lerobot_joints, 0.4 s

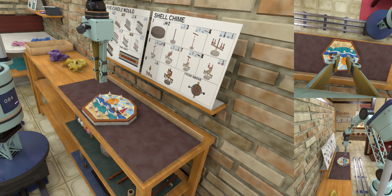R joints 10 28 107 0 44 126, 728 -122 202, 0 0 -100, -69 72 0, 28. Torso joints 22. Base. Camera 975 -872 522, -4 88 -48, 99 8 7
{"j1.pos": 9.9, "j2.pos": 28.0, "j3.pos": 107.3, "j4.pos": 0.1, "j5.pos": 44.5, "j6.pos": 126.3, "grip.pos": 16, "t1.pos": 22.3, "forward.pos": 0.0, "left.pos": 0.0, "turn_left.pos": 0.0}

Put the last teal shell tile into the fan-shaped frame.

{"done": true}
